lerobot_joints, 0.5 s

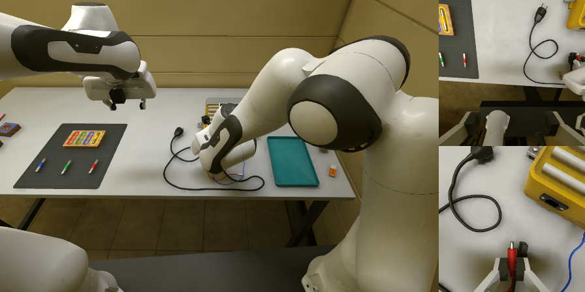R joints 53 22 -14 135 14 -2 0, 535 -18 86, 38 20 -90, 46 -89 0, 10. L joints 15 -15 -1 132 0 63 14, 512 252 315, 0 0 -100, 0 -100 0, 80. Camera -84 -5 735, 69 -4 -72, -6 -100 0
{"right_j1.pos": 52.9, "right_j2.pos": 22.3, "right_j3.pos": -14.0, "right_j4.pos": 135.3, "right_j5.pos": 14.4, "right_j6.pos": -1.8, "right_j7.pos": -0.5, "right_grip.pos": 12, "left_j1.pos": 14.6, "left_j2.pos": -15.3, "left_j3.pos": -1.1, "left_j4.pos": 131.8, "left_j5.pos": -0.3, "left_j6.pos": 63.5, "left_j7.pos": 13.6, "left_grip.pos": 100}

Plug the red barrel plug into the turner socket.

{"right_j1.pos": 57.1, "right_j2.pos": 22.4, "right_j3.pos": -27.5, "right_j4.pos": 139.2, "right_j5.pos": 18.0, "right_j6.pos": -2.8, "right_j7.pos": 7.7, "right_grip.pos": 0, "left_j1.pos": 14.6, "left_j2.pos": -15.3, "left_j3.pos": -1.1, "left_j4.pos": 131.9, "left_j5.pos": -0.3, "left_j6.pos": 63.5, "left_j7.pos": 13.6, "left_grip.pos": 100}
